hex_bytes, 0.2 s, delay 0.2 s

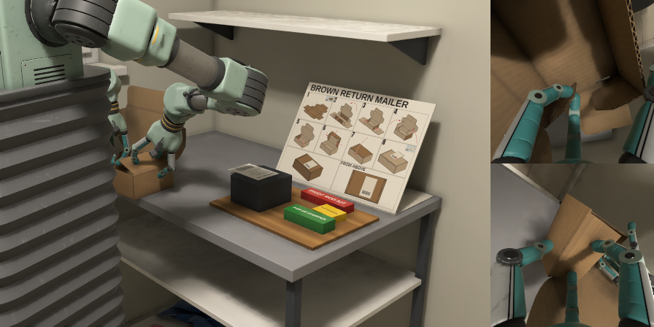R -250 505 1533, -42 82 40, -62 -58 53, 67, tips 0 -42 146, 35 22 147, -36 21 147. L -380 547 1665, 6 100 -1, -63 4 -78, 70, tips 0 114 126, 7 -3 143, -7 1 142. Base. Camera 592, 0 31 95, 100 -1 0

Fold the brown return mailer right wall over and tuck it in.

80A84983A85E8057F584A8008008008008008008008008008078008047DB8007FC9DA8007F380A800800800800800800800800800
